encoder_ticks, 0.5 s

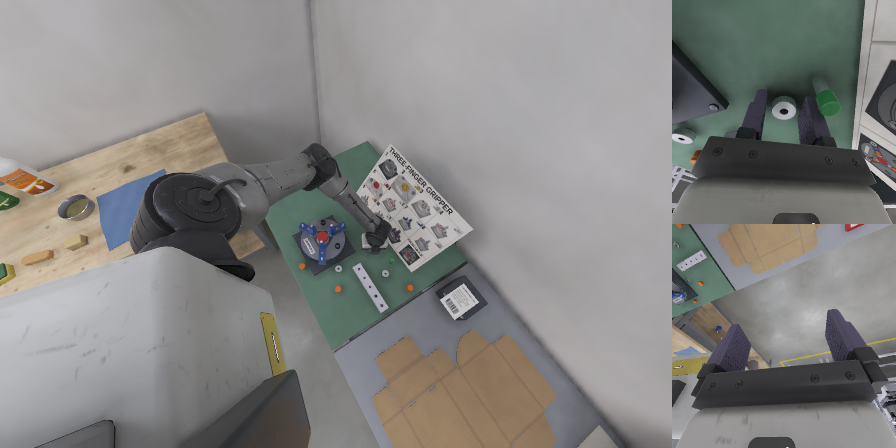R joints 13 122 6 122 128 -89 30, 318 -408 697, 0 0 -100, 0 -100 0, 94. L joints 44 39 -97 74 58 -48 122, 420 280 19, 0 0 -100, 94 -33 0, 41. Torso joints 651. Base. Head 70 66. Camera 180 56 917, 14 38 -91, 94 -34 0
2199,3440,2118,3438,3499,1031,2388,94,2547,2486,941,2893,2707,1499,3431,41,651,0,0,2048,2844,2798

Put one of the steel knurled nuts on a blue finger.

2199,3440,2118,3438,3499,1031,2388,94,2547,2486,941,2893,2707,1499,3432,14,651,0,0,2048,2844,2798
